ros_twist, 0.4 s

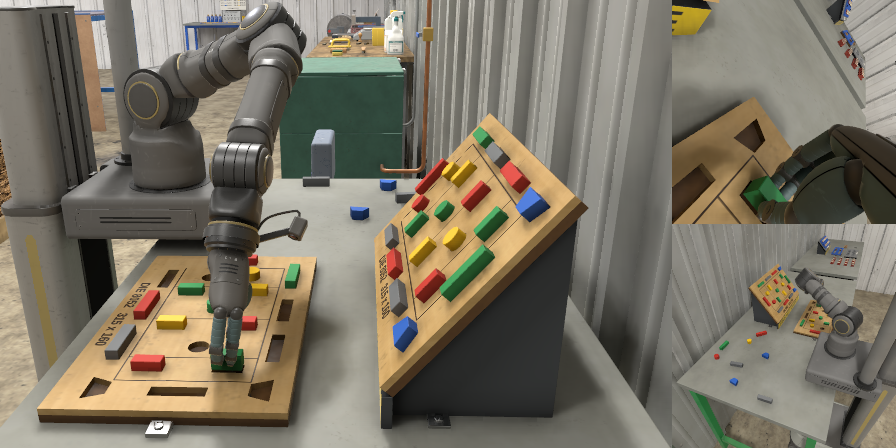R 266 -489 43, -13 2 -99, 4 -100 -3, 10, tips 13 27 104, 17 50 105, 3 50 105. Base. Camera 424 -1124 433, -5 94 -34, 100 5 -1

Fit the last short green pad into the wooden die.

twist: {linear: {x: 0.000, y: 0.001, z: -0.029}, angular: {x: 0.00, y: 0.00, z: 0.00}}
gripper: {position: 0.000}
thumb: {thumb_x: 0.000, thumb_y: 0.000, thumb_z: 0.000}
index: {index_x: 0.000, index_y: 0.000, index_z: 0.000}
middle: {middle_x: 0.000, middle_y: 0.000, middle_z: 0.000}
cmd_vel: {linear: {x: 0.000, y: 0.000}, angular: {z: 0.000}}
